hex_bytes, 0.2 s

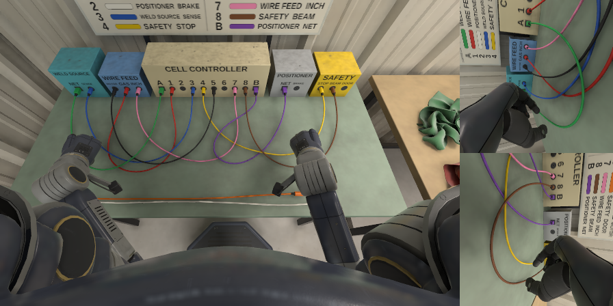R 252 531 276, 65 73 22, -38 6 92, 12, tips 15 28 124, 15 66 126, 6 43 74, -10 40 66, -21 39 60. L -448 532 261, -68 72 16, -20 3 -98, 12, tips 16 -28 124, 15 -66 125, 6 -43 74, -10 -40 66, -22 -39 59. Base. Head 0 63. Camera 621, 0 89 45, 100 0 0

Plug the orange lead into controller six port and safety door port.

9076D67708E27FD930E0B8008008008008008008008008008008008008008008007119C894172C7EC753E03800800800800800800800800800800800800800800800800800800800800
